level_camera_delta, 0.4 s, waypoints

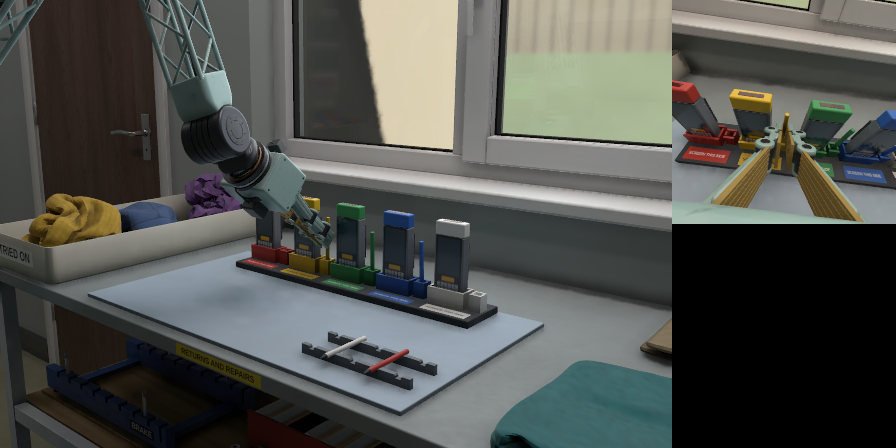R -30 334 1386, 50 64 58, 76 0 -65, 6. Base. Camera 439, 0 22 98, 100 0 0

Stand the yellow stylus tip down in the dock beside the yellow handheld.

R500513500499500500494 B500500500
